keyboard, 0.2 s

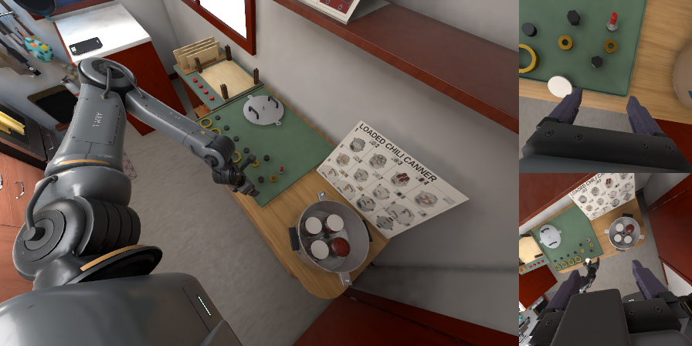R 220 44 126, 4 98 19, 41 16 -90, 94. L -41 667 281, 29 94 20, 62 -3 -78, 80. Base. Head 47 63. Camera 791, 0 89 46, 100 0 0

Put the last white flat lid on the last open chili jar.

L> a36 f20 w31 i1 e1 l1
